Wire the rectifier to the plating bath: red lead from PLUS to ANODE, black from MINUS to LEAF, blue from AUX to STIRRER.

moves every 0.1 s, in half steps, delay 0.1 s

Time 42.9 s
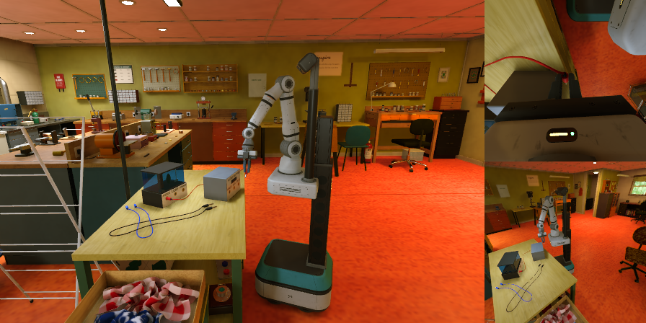C517 R505628628494598480596500470012e563500662

R511502466500542500500
R511500466500542500500
R511500466500540500500
R512500468499540498500
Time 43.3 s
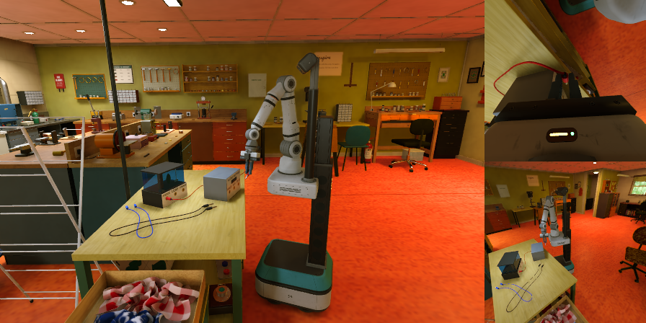C517 R507629621488598483583500445012e565500661

R512502468501542497500
R511502466501542497500
R511502466500542500500
R510500469497542503500
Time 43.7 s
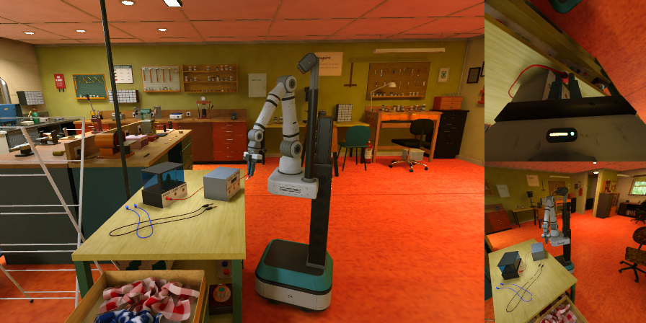C517 R509629615485598488565500424012e565500658

R508500474495540504500
R507500477496540506500
R502502479495540509500
R499500483495538513500
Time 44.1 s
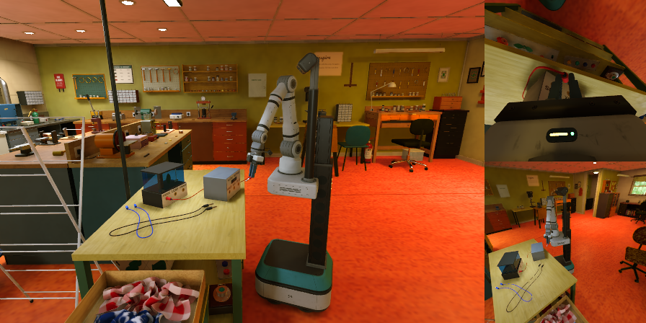C517 R511629609479597491541500409012e565500656

R496500486494538516500
R497500488495538518500
R495504489495538518500
R494506492498536519500
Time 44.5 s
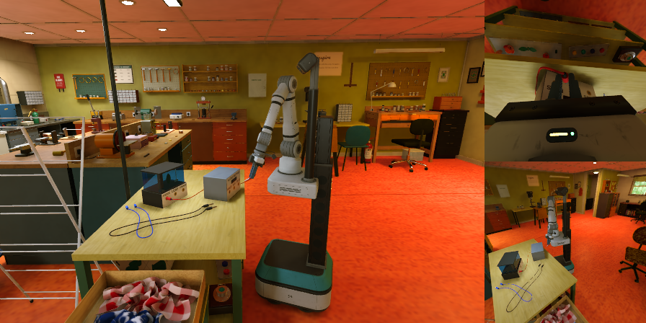C517 R510630607466594495517500401012e565501654

R495512494498536521500
R495516494499536522500
R496522495500534524500
R495526498503534525500
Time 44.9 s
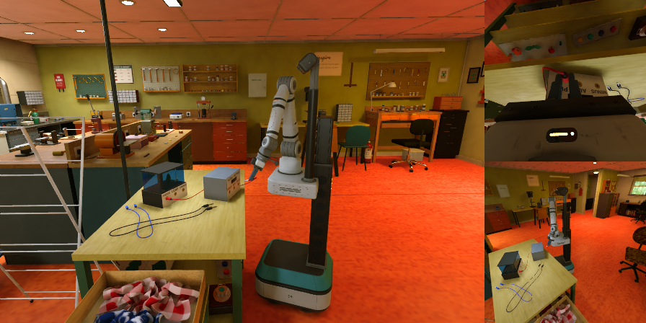C517 R509632605453588504492500400012e564502647

R494530501505532524500
R496532502504528523500
R496528502504522518500
R499522503505518515500
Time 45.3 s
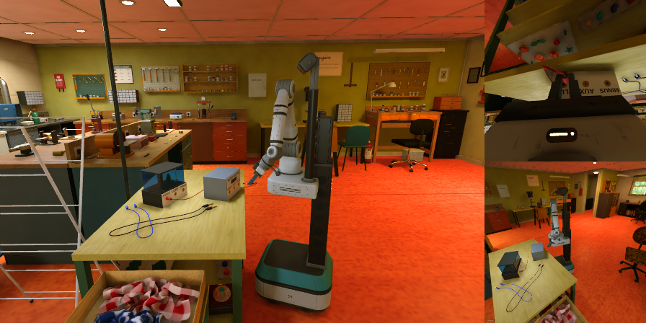C517 R508638605441579517472500404012e560507632

R498516501502512510500
R498510501501508506500
R498504501
hold
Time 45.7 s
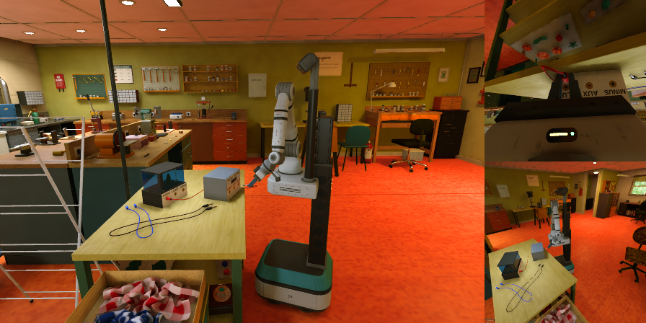C517 R508641606438575523465500406012e558511623

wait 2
R498500501
R495498502
R492498506
R492498506503500501500
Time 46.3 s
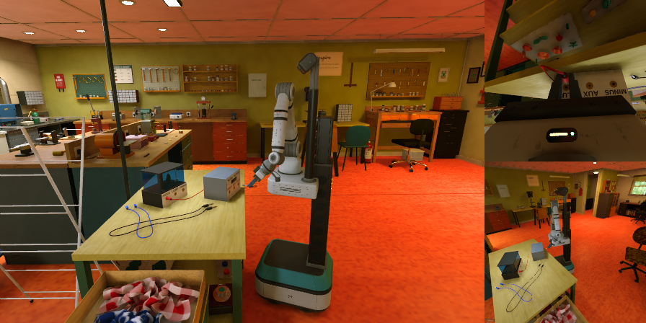C517 R507641606438575523465500406012e557511623

R491498504
R490498502
R489498505
R490498507
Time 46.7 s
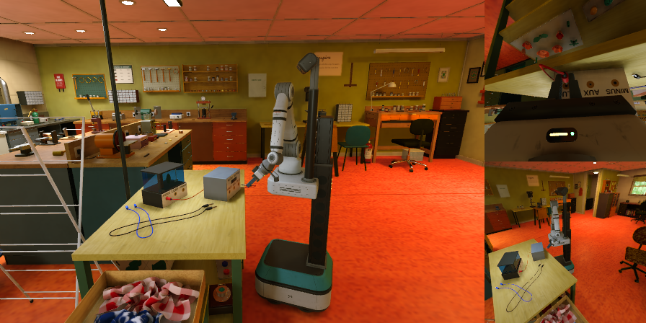C517 R505641607438574524465501406012e557511624

R491498504
R491498504
R489498505
R489498505
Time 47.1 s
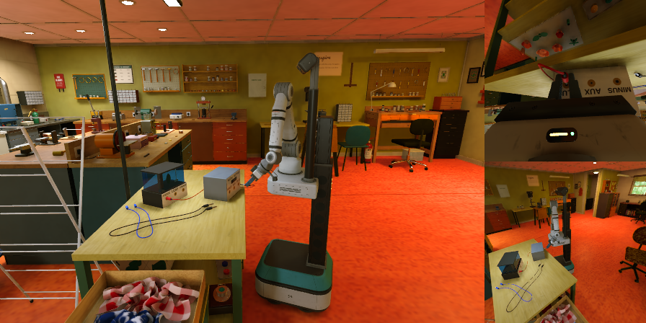C517 R503640608437574524465501406012e556511624

R489498505
R489500505
R489500505
R489500505
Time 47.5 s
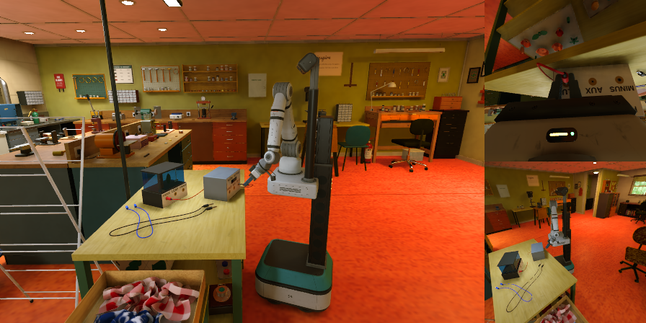C517 R501640609437574524465501406012e554511625

R491500504
hold
hold
hold
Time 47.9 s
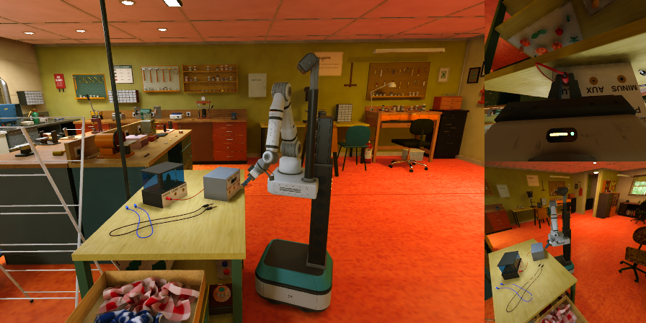C517 R499640609437574524465501406012e553511626

R489500505
R476500509
R465502514
R461504516501500502500
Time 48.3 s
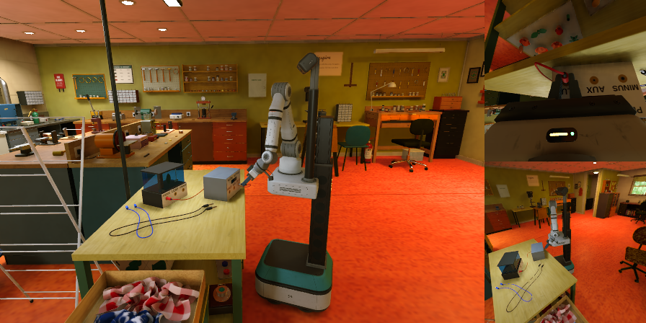C517 R498640610438574524465501406012e552511626

R466504513
hold
hold
hold
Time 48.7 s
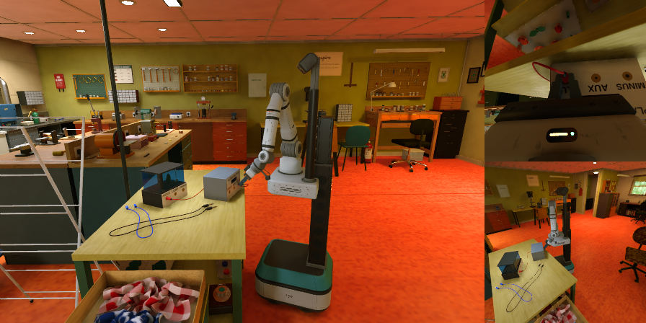C517 R494640611438575523465501406012e550511627

R495500502501500502500
R502498499500502500500
R504498498
hold
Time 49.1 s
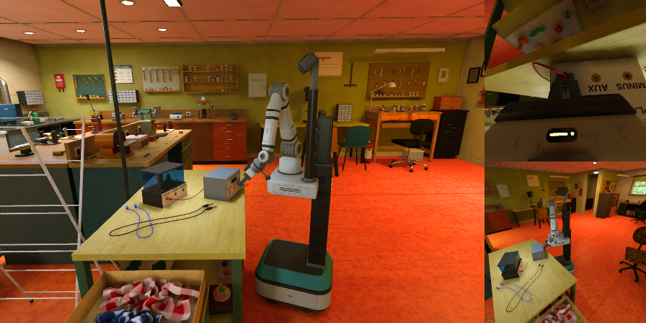C517 R494640611438575524465501406012e551511627

R504498500500500500500
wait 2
R502498499500500500516
R500500500
hold
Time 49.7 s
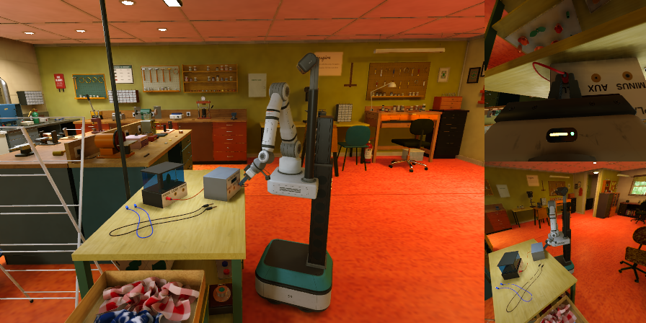C517 R494640611438575524465500406015e551511627

hold
hold
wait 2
R502494499
R505484498
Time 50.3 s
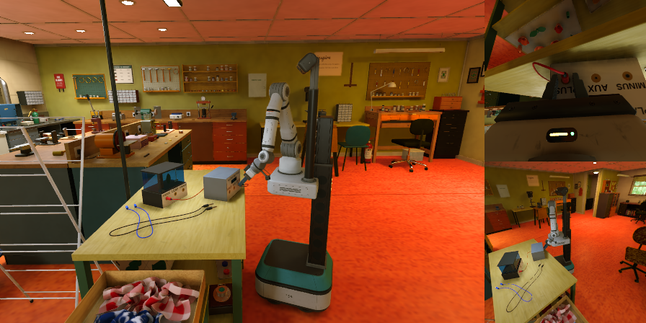C517 R494641611438575524465501406028e550511627

R512470497
R517456494
R524438491
R530428489
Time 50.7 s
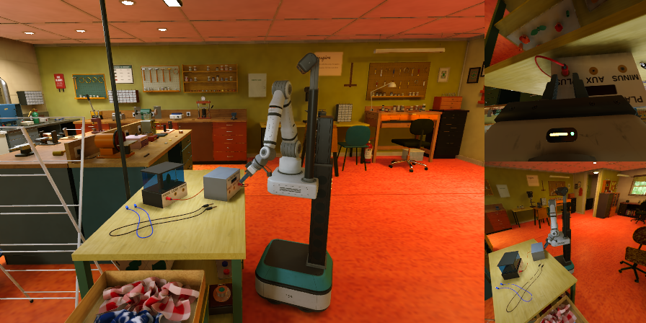C517 R497634610438575524465501406028e554508631

R530428489
R525438488
R518456492
R512472497
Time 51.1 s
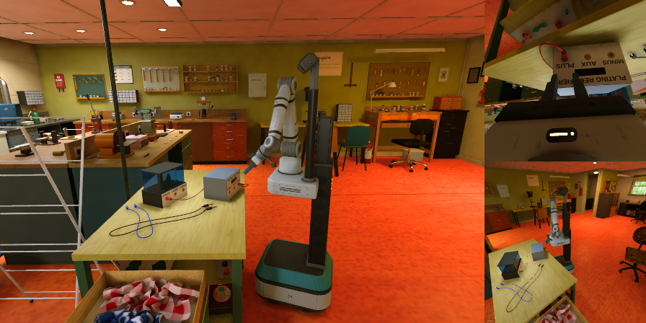C517 R503620608438575523465500406028e564503643

R506486499
hold
hold
hold
B500500501
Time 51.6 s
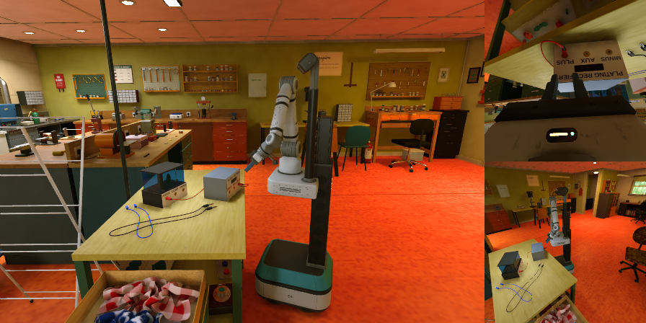C517 R504618607438575524465501406028e566502646

B499500506
B497500512
B496500522
R502500499 B495500532
B494500541
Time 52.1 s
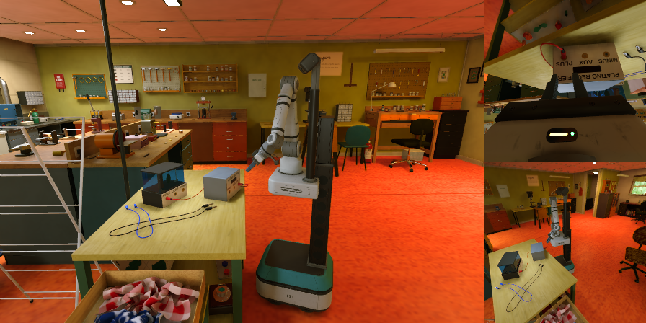C517 R506618605438575522467501406028e567502645

R499500498 B493499550
B491499558
R501500497 B490499567
B489499574
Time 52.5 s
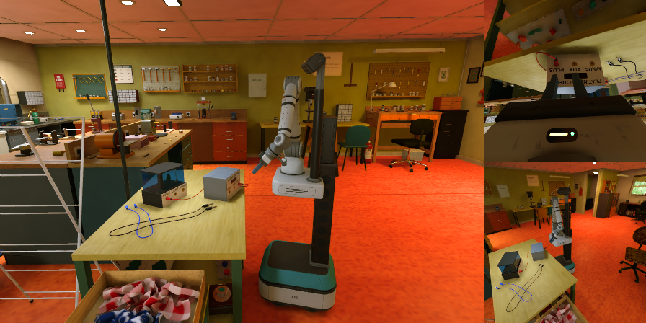C517 R515618596436575516476501403028e572502642

B489498583
R500500500500498500500 B489498591
B486496597
B486496602
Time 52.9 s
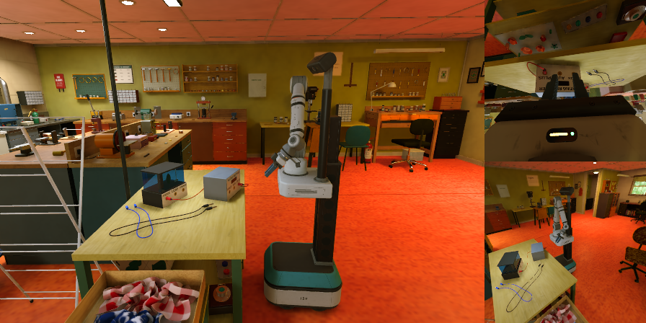C517 R532618583434575506492501400028e580502638

B485496609
R498502496 B483494612
B483494615
B485496615
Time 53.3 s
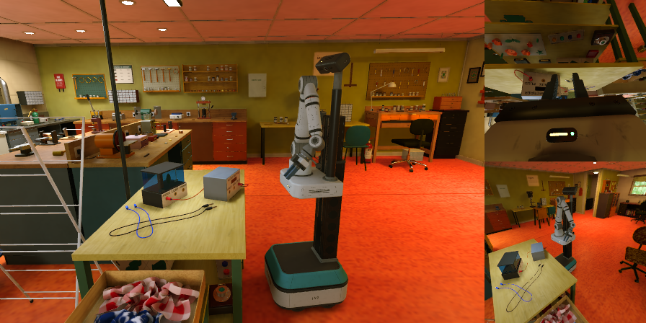C517 R558618571434575491515500401028e592502635

B482492614
B479489607
B483495600
B482492602
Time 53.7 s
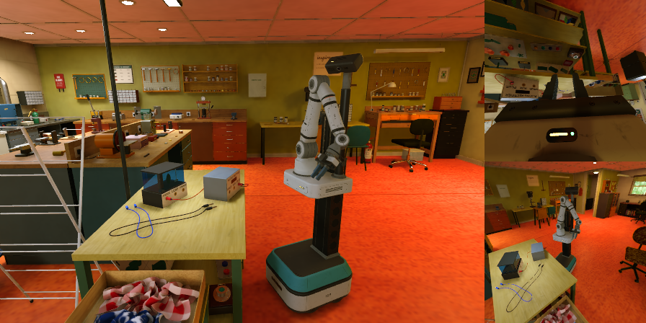C517 R593617562440575471543500410028e607502633

B479487595
B482492593
B482490597
B478484587
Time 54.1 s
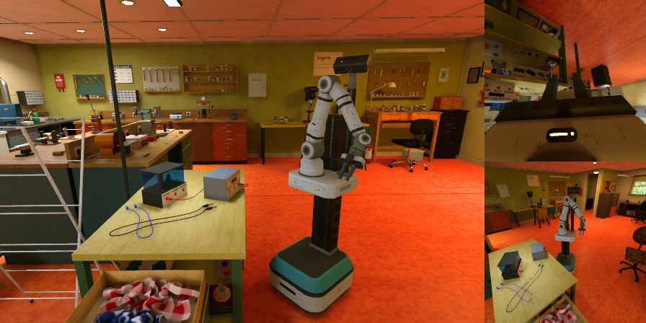C517 R627619561450575458565501424028e622502634

B483489583
B485489587
R501506493 B482483573
B485485574
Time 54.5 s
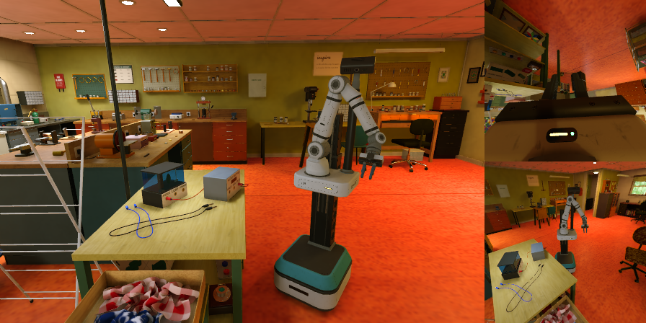C517 R658619572461575447581501442028e636502642

B489486578
B488480567
B489481563
B492482563
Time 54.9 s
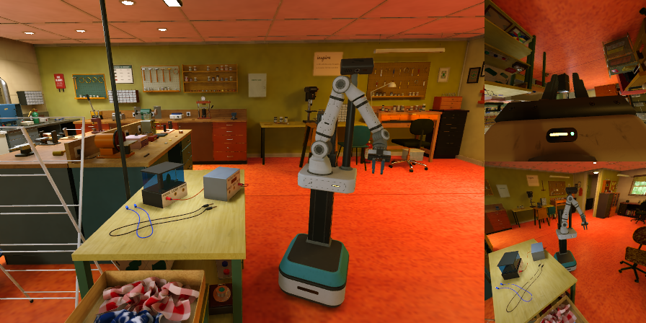C517 R680617588472575440591500459028e645502650

B491479557
R494496507 B492479549
B495480544
B496478538
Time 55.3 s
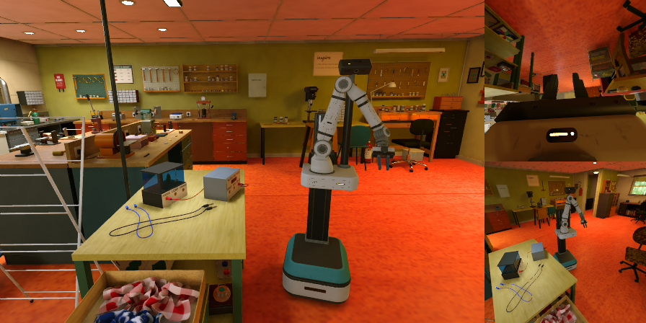C517 R696618600482575436596500474028e652502658

B498477530
B500477526
R502502495 B501477523
R498500501500502500500 B502476516
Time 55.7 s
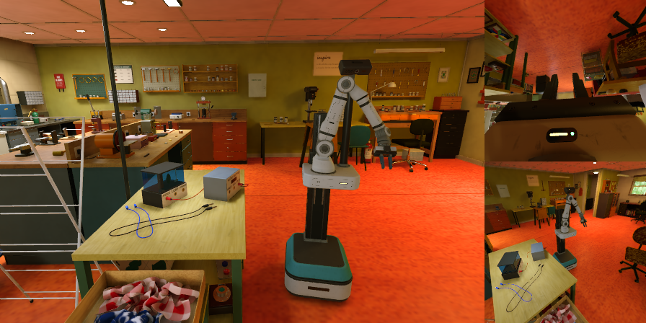C517 R703618607487575435598501481028e655502662

hold
B508476506
B512476505
B517476507
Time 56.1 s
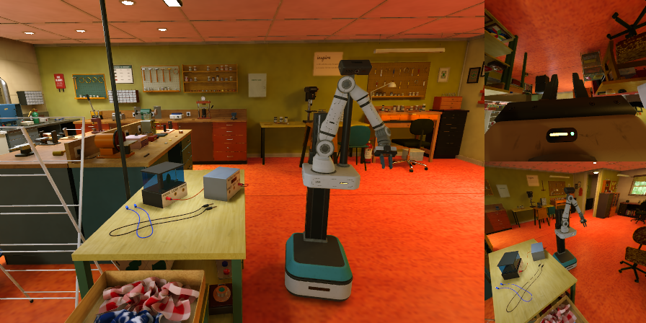C517 R703618607486575435598501480028e655502663

R499500498 B521477511
B527478514
B531478516
B536479517
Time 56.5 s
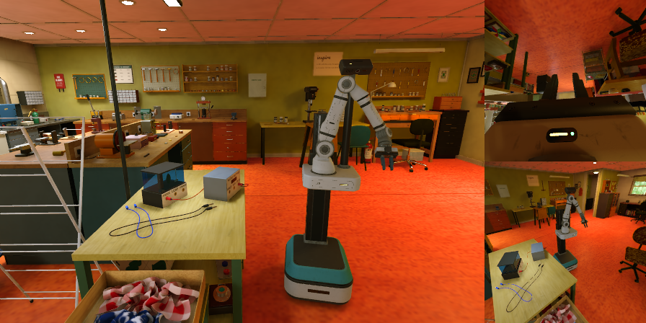C517 R700618599486575435598501479028e653502656

B541480517
B545480517
B549481518
B553482518
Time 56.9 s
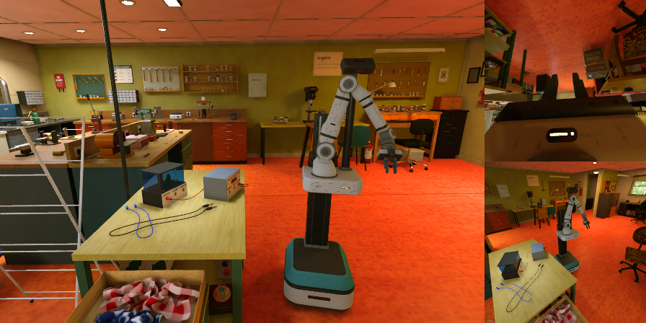C517 R697618584485575436598501479028e650502642

B556482518
B559483517
B561484517
B564485517
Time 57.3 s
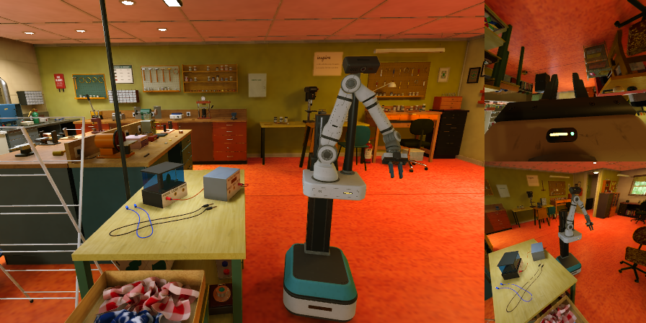C517 R692618563485575436598501478028e646502622

B565486517
R502500499 B567487517
B568487517
B569488517
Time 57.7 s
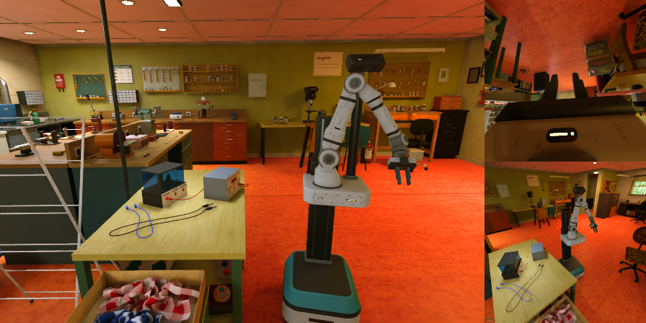C517 R687618538485575436598501478028e641502597

R499500498 B568489517
B568490517
B567491517
B567492517
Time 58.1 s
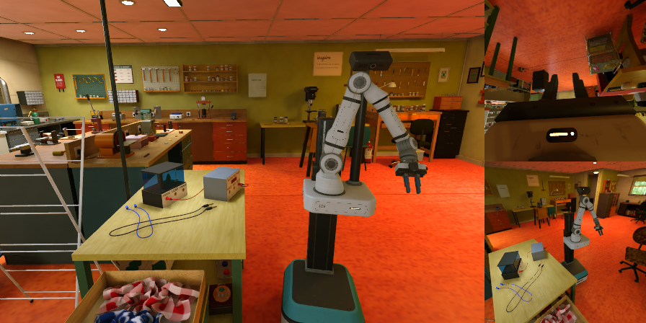C517 R682618512485575436598501478028e636502572

B565492517
B563493517
B560494517
B558495517
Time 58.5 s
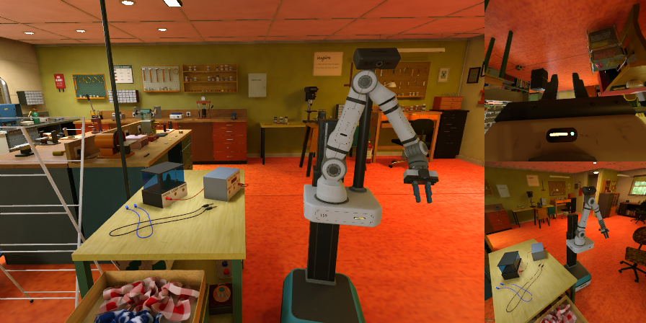C517 R677618487485575436597501478028e631502547

B555495516
B551496516
B547496516
B543497515
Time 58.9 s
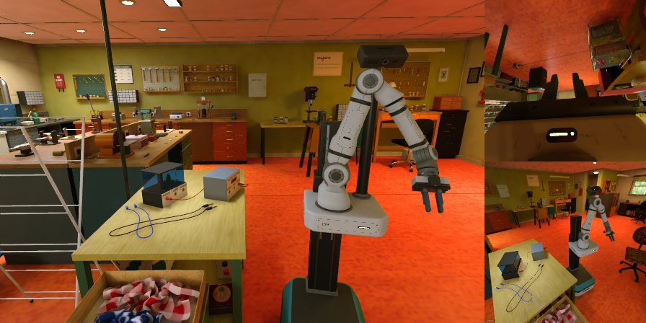C517 R672618467485575436597501478028e627502526

B539497515
B535497515
B530498515
B525498515
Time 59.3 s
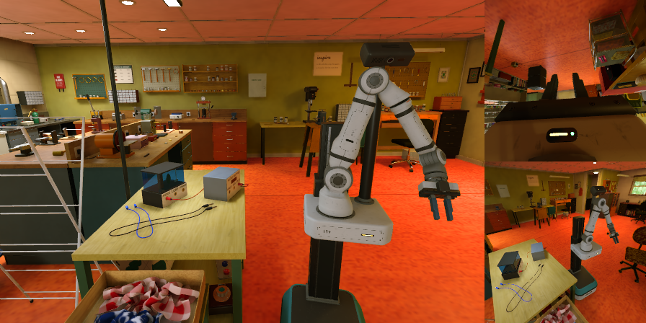C517 R669618452485575436597501478028e623502510

B520498515
B515498515
B510498514
hold
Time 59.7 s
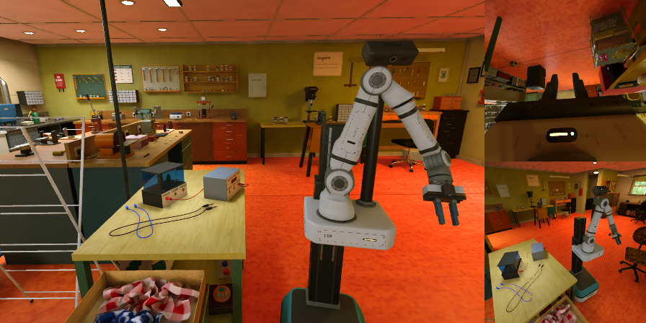C517 R668618445485575436598501478028e622502502

B502499507
B502499498
B504499487
B506499474
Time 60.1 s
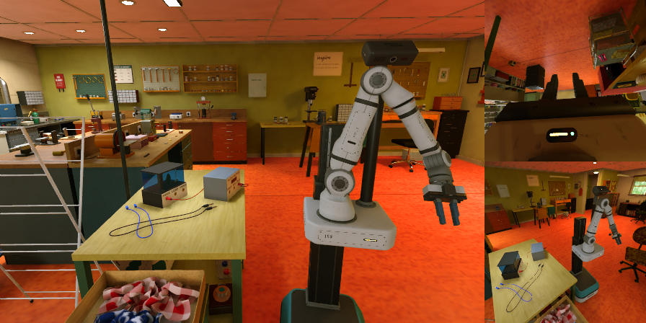C517 R669618445486575436598501479028e622502501

R499500498 B508499460
B509498449
R497500499 B510499440
B511499432
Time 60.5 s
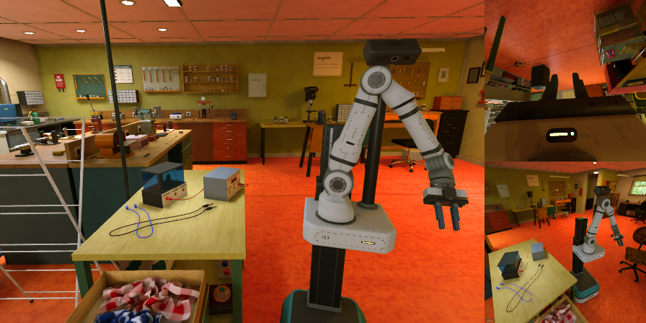C517 R661618436481575437596501471028e619502497

B513499423
R499500498 B514499415
R499500498 B515499406
B516499399
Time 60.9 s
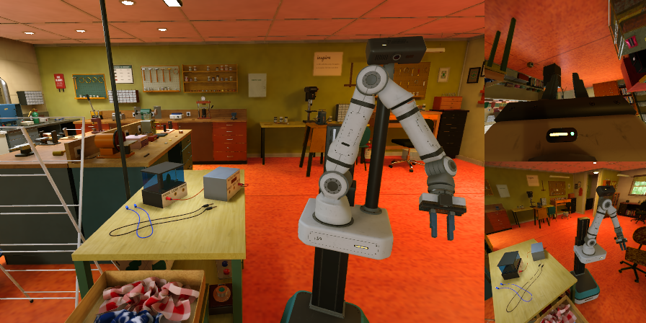C517 R645618423471575441590501457028e613502489

B516499392
R497500499 B517500388
B518499381
B519499377
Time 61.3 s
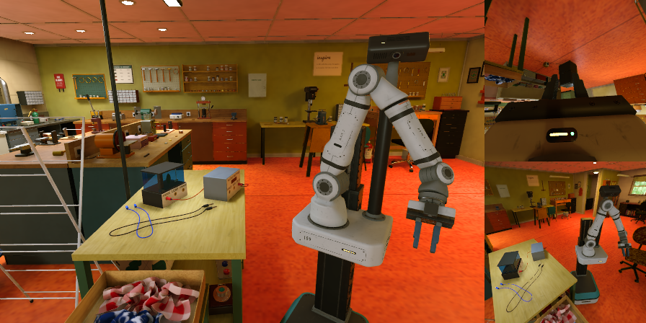C517 R620618409459575448579501438028e604502481

B518501377
B519500373
B522497375
B518501380
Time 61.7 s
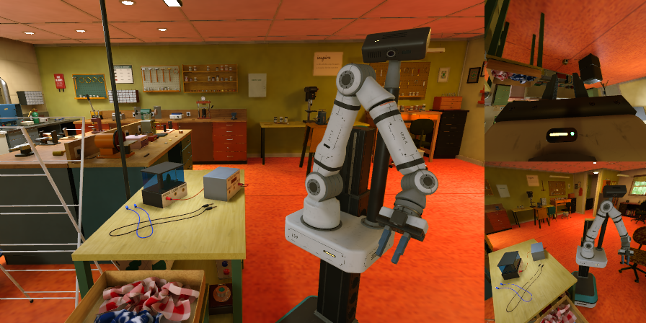C517 R587618401447575461560501420028e590502474

B517501379
B521495390
B519499394
B518500393
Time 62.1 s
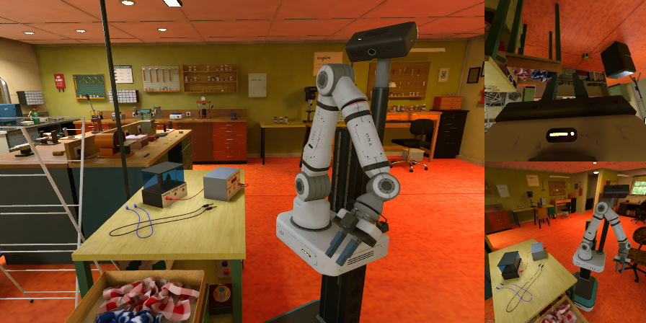C517 R553618401439575475538500408028e576502471

B520495402
B517498408
R505500498 B514500412
B514496423
